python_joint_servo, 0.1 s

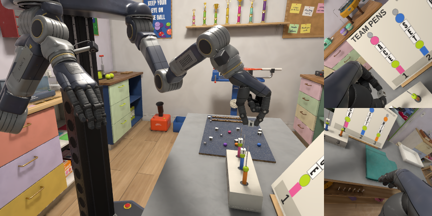R joints 83 29 -75 140 29 -104 18, 355 -240 250, 0 0 -100, 100 0 0, 96, tips 15 -12 123, 21 106 124, 4 106 125, -13 107 122, -28 104 102. L joints -17 53 -6 60 -21 -86 43, 656 66 220, 0 0 -100, -92 -40 0, 4, tips 15 -33 124, 16 -59 126, 6 -44 73, -10 -40 65, -21 -39 58. Torso joints 667. Base. Camera 826 -493 412, -64 72 -28, 75 66 -2
right.servo_j([1.444, 0.506, -1.306, 2.443, 0.500, -1.820, 0.317])
right.gripper.move(0.096)
right.move_thumb(0.015, -0.012, 0.123)
right.move_index(0.021, 0.106, 0.124)
right.move_middle(0.004, 0.106, 0.125)
right.move_ring(-0.013, 0.107, 0.122)
right.move_little(-0.028, 0.104, 0.102)
left.servo_j([-0.303, 0.928, -0.111, 1.053, -0.358, -1.509, 0.742])
left.gripper.move(0.004)
left.move_thumb(0.015, -0.033, 0.124)
left.move_index(0.016, -0.059, 0.126)
left.move_middle(0.006, -0.044, 0.073)
left.move_ring(-0.010, -0.040, 0.065)
left.move_little(-0.021, -0.039, 0.058)
torso.move(0.667)
base.move(0.000, 0.000, 0.000)

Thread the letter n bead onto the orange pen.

right.servo_j([1.443, 0.506, -1.305, 2.443, 0.501, -1.821, 0.318])
left.servo_j([-0.366, 0.966, -0.122, 0.949, -0.398, -1.494, 0.861])
left.gripper.move(0.000)
left.move_thumb(0.015, -0.035, 0.124)
left.move_index(0.016, -0.057, 0.125)
left.move_little(-0.021, -0.039, 0.059)
